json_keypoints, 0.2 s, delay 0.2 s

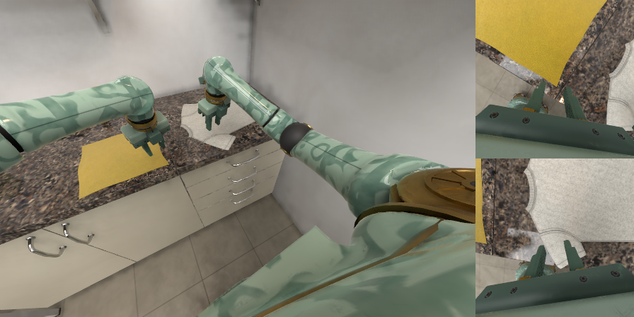R 631 -225 500, 24 7 -97, 31 -95 0, 36. L 609 -3 503, 24 8 -97, 30 -96 0, 36. Base. Head -31 49. Camera 148 -41 878, 56 -34 -75, -52 -85 0
{"right": {"points": [602.4, -234.0, 616.4, 622.8, -198.5, 500.2, 640.0, -252.1, 500.4]}, "left": {"points": [579.9, -12.0, 619.0, 617.2, -29.6, 502.9, 600.7, 23.7, 502.9]}, "base": [0.0, 0.0, 0.000], "head": [-0.549, 0.850]}

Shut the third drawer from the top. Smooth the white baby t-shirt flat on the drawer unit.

{"right": {"points": [602.2, -233.8, 616.6, 622.5, -198.3, 500.4, 639.8, -251.9, 500.7]}, "left": {"points": [579.7, -11.7, 619.2, 617.0, -29.4, 503.1, 600.5, 23.9, 503.1]}, "base": [29.9, -6.4, -0.019]}
